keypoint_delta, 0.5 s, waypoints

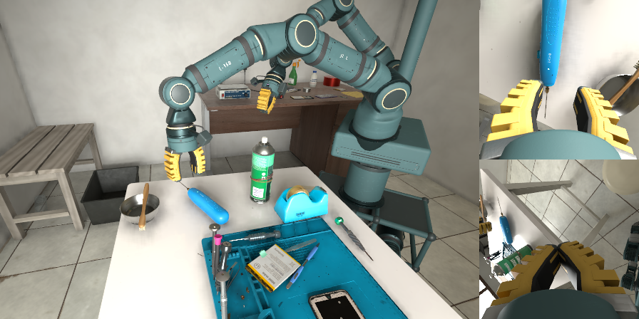R 96 259 910, -31 83 -47, 43 56 71, 0. L -125 326 551, 7 99 -12, -78 -2 -63, 40. Camera 415, 1 46 89, 100 -3 0

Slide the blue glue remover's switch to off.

R498528394472450463469459456 L513535504517500500505497500
